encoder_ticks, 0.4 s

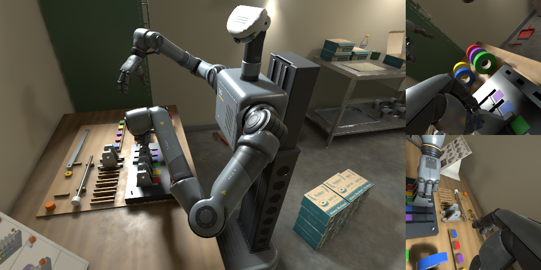R joints 10 79 23 127 101 -85 0, 464 -304 262, 0 0 -100, 75 66 0, 96, tips 17 -13 122, 29 106 123, 6 107 125, -13 41 67. L joints 43 41 -39 128 75 -75 -19, 442 -33 123, 13 -8 -99, 8 99 -7, 5, tips 17 -37 124, 24 -58 125, 6 -58 125, -13 -42 57. Torso joints 617. Base. Camera 394 718 673, -20 -80 -56, -97 23 2
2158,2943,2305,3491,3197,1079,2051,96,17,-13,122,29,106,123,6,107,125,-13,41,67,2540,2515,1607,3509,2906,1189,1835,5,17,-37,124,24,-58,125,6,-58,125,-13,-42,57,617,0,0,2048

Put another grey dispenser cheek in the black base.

2158,2943,2306,3491,3197,1079,2051,96,17,-13,122,29,106,124,6,107,125,-13,40,67,2542,2505,1603,3480,2928,1186,1827,0,20,-56,116,23,-47,121,6,-48,120,-13,-41,58,617,0,0,2048
